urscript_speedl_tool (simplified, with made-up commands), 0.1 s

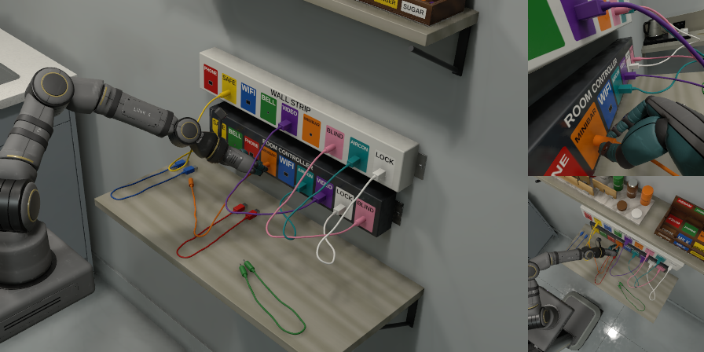R 27 1000 1552, 55 58 60, 66 14 -74, 1, tips 15 29 104, 14 49 106, 5 37 53. Base. Camera 1139, 2 55 83, 100 -3 0

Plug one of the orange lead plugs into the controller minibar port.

speedl(in_tool([-0.018, 0.010, -0.046, 0.00, 0.00, 0.00]), a=5)
rq_move(255)
set_thumb([-0.028, -0.095, 0.049])
set_index([-0.025, 0.095, 0.051])
set_middle([0.000, 0.000, 0.000])
set_base([0.000, 0.000, 0.00])
